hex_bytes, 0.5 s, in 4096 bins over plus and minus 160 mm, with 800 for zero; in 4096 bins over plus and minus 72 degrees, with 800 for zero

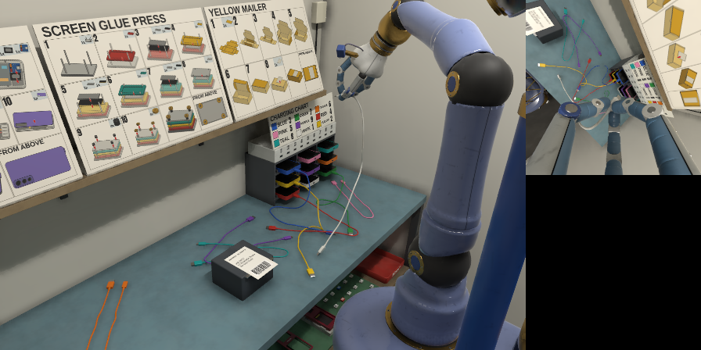R 209 312 1095, -43 82 37, 26 -28 92, 5, tips 0 -14 146, 5 3 141, -10 7 146. Base. Camera 759, 0 45 89, 100 0 0

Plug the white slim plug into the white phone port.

56FA40ABC8068047FFFFF8007D580F84082181B7C5821828800800800
